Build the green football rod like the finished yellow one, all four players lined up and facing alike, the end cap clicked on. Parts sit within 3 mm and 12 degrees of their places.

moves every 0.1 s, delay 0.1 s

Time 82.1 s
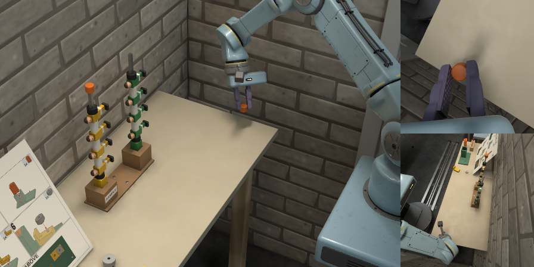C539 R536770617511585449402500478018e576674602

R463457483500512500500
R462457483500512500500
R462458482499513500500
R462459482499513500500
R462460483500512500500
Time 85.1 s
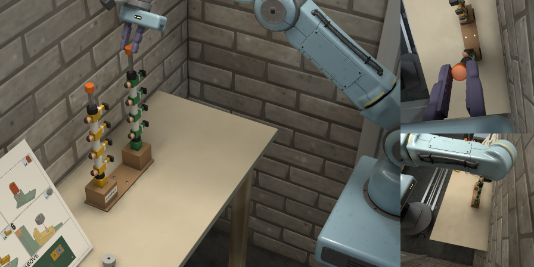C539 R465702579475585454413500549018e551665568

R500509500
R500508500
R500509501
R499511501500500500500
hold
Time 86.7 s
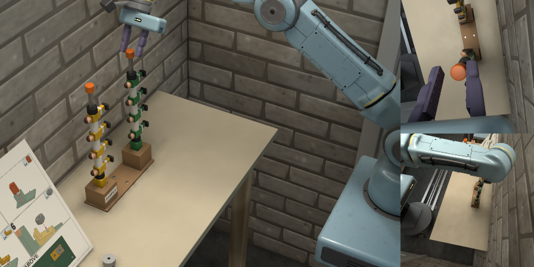C539 R464703580474585454413500549031e551665568

R501489499500500500470
R504494497
R507498494
R506502495
R502504498
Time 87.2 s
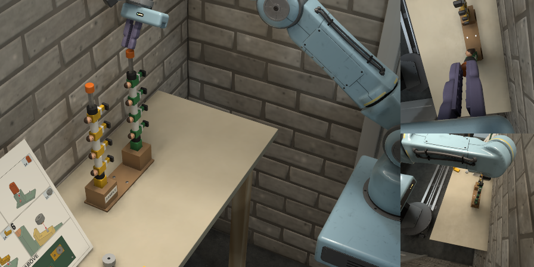C539 R466699578474585454413500549000e552663567

R500507500
R500509500
R500509501
R499512501
R499515500
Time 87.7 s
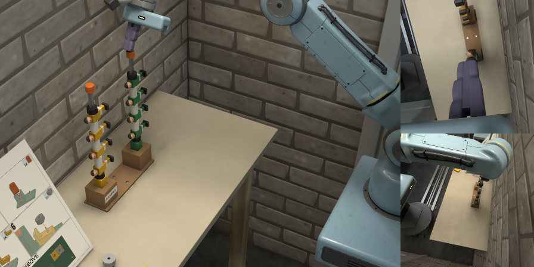C539 R467701578473585454413499549000e553661567

R499517501500500499500
R499517501
hold
R498517501
hold
hold
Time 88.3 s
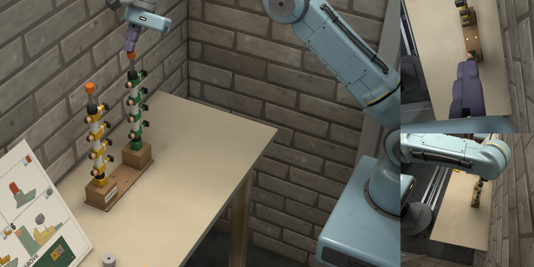C539 R467701578472584453413498549000e554660567

R498518501
R498520501
R498521501
R498522502
R497523502
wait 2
R498524501
R498526501
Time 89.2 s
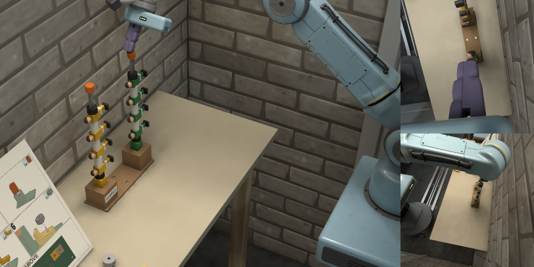C539 R467701578472584453413498549000e554660567

R497527502
R497528502
hold
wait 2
R497530501
R497531501
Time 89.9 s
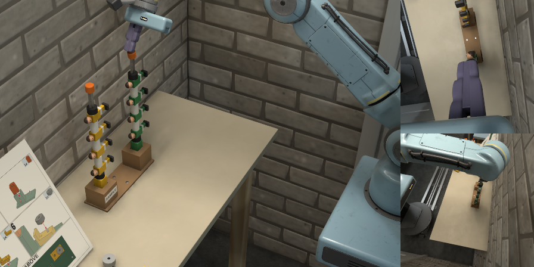C539 R467701578471583453413497549000e554660567

R497533502
R496534502
hold
hold
R497526501
R497517501
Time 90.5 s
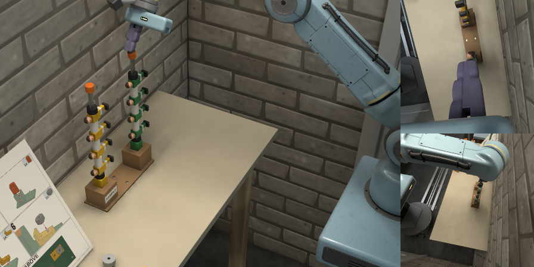C539 R467701578471583453413497549000e555660567

R497510501
R497503501
R498500501
R500498500
R502497500
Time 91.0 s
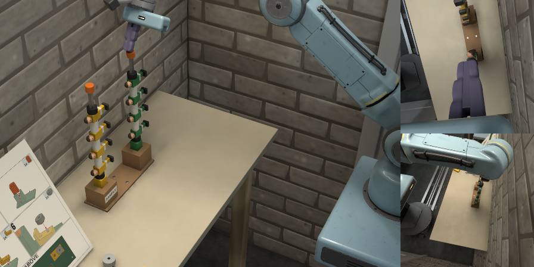C539 R467701578474585454413500549000e553662567

R502497500
hold
hold
hold
hold
R500500500504500498500
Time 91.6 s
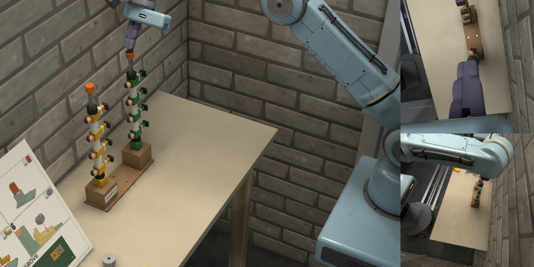C539 R467700578474585454413500549000e554661566

R500501501509500495500
R500502500512500493500
R500503501515500492500
R500501501516500491500
R500501501517500491500
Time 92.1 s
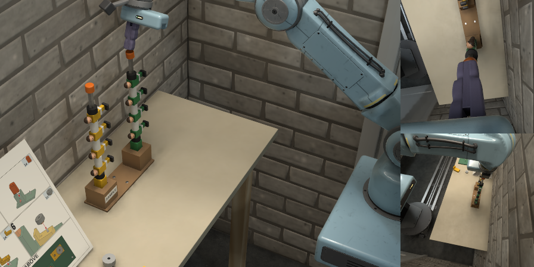C539 R467700579483593469413500549000e550662561

R500502502516500491500
R501501501515500492500
R500501501512500494500
R500500500508500495500
R500501501504500497500
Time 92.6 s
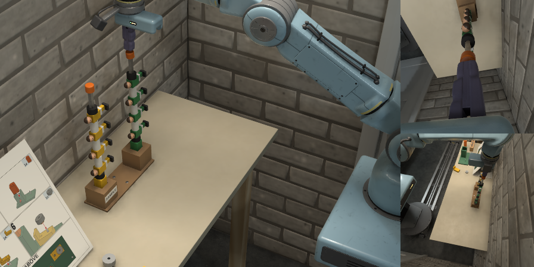C539 R468700579497600496413500548000e543666553

hold
hold
hold
R500502500
R500504500
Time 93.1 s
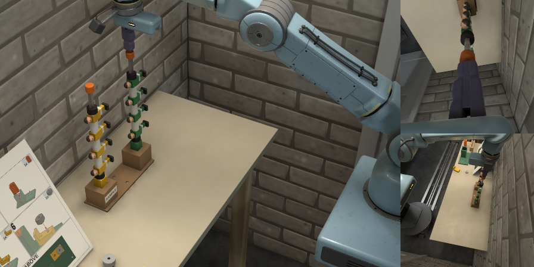C539 R468701579500600500413500548000e542667552

R500505500
R500505500
R500506500
R499509500
R498513500
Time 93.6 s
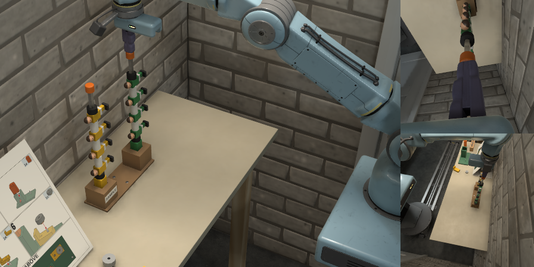C539 R468702579500600500413500548000e543666552

R498517501
R497520501
R497522501
R496524501
R496525501
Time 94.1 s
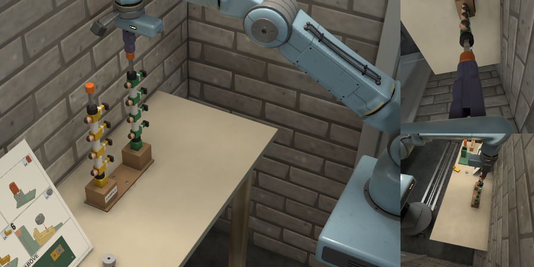C539 R468702579498600501413498548000e544665552

R496526501
hold
hold
hold
R498514501
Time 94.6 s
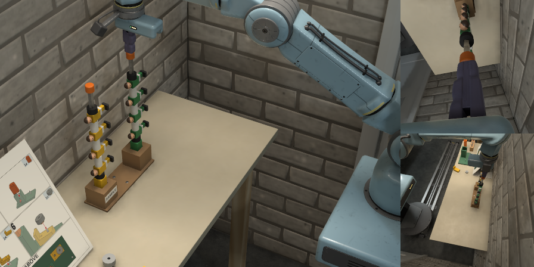C539 R468702579498600501413498548000e544665552

R499504501
R499499500
R499496500500500500528
R497495502500500500500
R494497504
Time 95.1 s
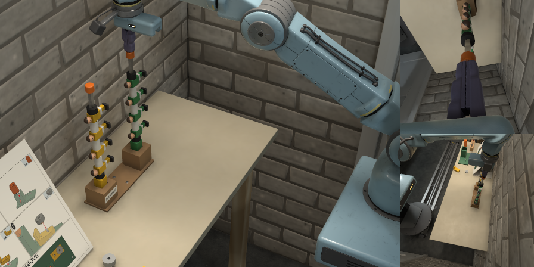C539 R468701579500600500412500548003e543667552

R493500504
R495502503
R497505502
R498508501
R500508499
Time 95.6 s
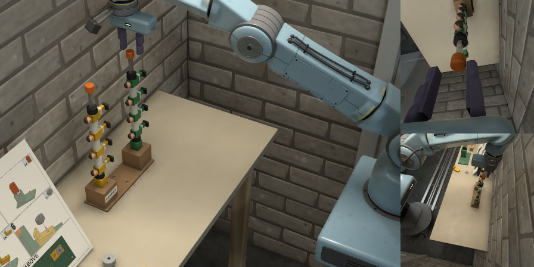C539 R465702581500600500413500548034e538676555

R500508499500500500496
R501507499
R501505499
R502501498
hold
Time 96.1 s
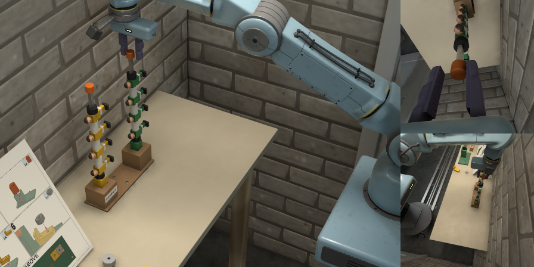C539 R465705580500600500413500548030e540671553

hold
hold
R500500501500500500481
hold
hold
hold
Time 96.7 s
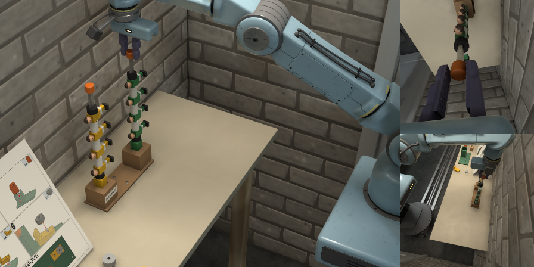C539 R466705580500600500413500549019e540671553

hold
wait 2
R500499500
R500498500
R500497500
R500497499
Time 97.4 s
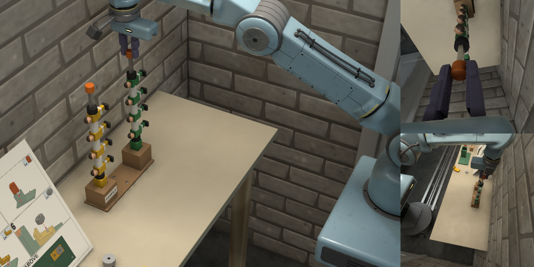C539 R465705581500600500413500549018e540671553

hold
hold
hold
R501502500
R501503501500500500518
R500502501
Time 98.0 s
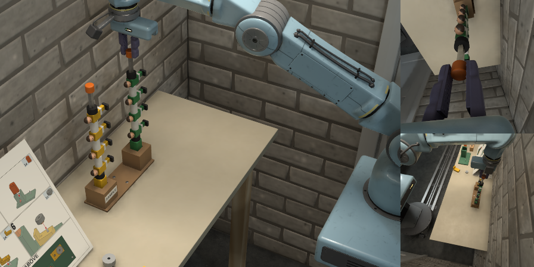C539 R465705580500600500413500548018e540671553

hold
hold
hold
hold
R499500500
hold
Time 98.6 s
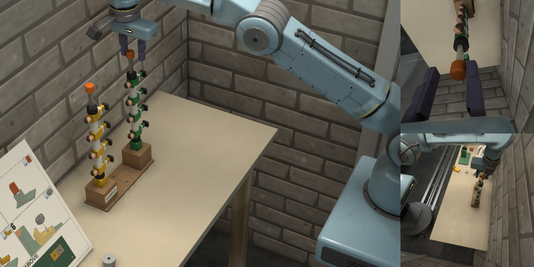C539 R465705581500600500413500549037e540671553

hold
Re498501494
hold
Re497501494
R500501501
